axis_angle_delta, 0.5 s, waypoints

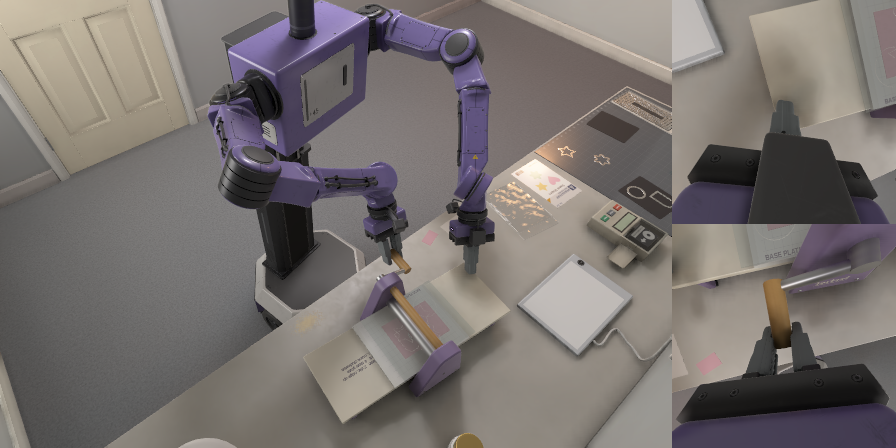R 464 -162 944, 41 -13 -90, -31 -95 -1, 22. L 629 -58 933, 39 -35 -85, -68 -74 -1, 0. Camera 756 -726 1832, -41 48 -78, 77 64 0

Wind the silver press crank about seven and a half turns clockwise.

right position: -1.0 -4.9 10.5; rotation: -0.71 0.63 0.31 0.6; gripper: 1.3
left position: 0.0 0.0 -2.3; rotation: 0.31 0.95 0.11 2.1
